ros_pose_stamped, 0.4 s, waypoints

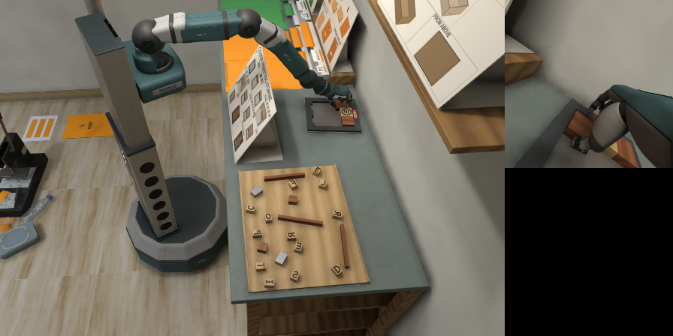R 763 -283 36, 32 -2 -95, 81 -51 29, 35, tips 15 12 125, 15 81 126, 6 43 74. Base. Camera -245 -1205 1172, 33 54 -77, 86 -51 0
pose: {position: {x: 0.7627, y: -0.2828, z: 0.0361}, orientation: {x: 0.859, y: 0.485, z: 0.138, w: 0.090}}
gripper: {position: 0.0350}
thumb: {thumb_x: 0.0152, thumb_y: 0.0122, thumb_z: 0.1247}
index: {index_x: 0.0154, index_y: 0.0813, index_z: 0.1255}
middle: {middle_x: 0.0064, middle_y: 0.0432, middle_z: 0.0743}
base: {forward: 0.0000, left: 0.0000, turn_left: 0.000}

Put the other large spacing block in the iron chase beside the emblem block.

pose: {position: {x: 0.7776, y: -0.2924, z: 0.0366}, orientation: {x: 0.858, y: 0.485, z: 0.140, w: 0.095}}
gripper: {position: 0.0351}
thumb: {thumb_x: 0.0157, thumb_y: 0.0117, thumb_z: 0.1247}
middle: {middle_x: 0.0065, middle_y: 0.0433, middle_z: 0.0736}
base: {forward: 0.0002, left: 0.0000, turn_left: 0.000}
